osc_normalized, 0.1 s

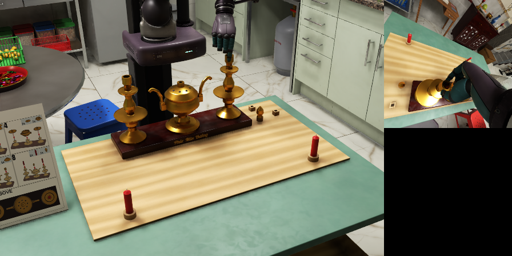R 414 130 262, 0 0 -100, 90 -44 0, 14, tips 15 26 125, 15 64 125, 6 45 69, -10 42 62, -21 40 56. Base. Camera 1680 -517 809, -80 32 -50, 38 92 -3

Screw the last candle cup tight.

[0.000, 0.000, 0.000, 0.000, 0.000, 0.000, 0.60, -0.005, -0.011, 0.000, 0.006, 0.008, 0.000, 0.000, 0.000, 0.000, 0.000, 0.000, 0.000, 0.000, 0.000, 0.000, 0.000, 0.000, 0.000]
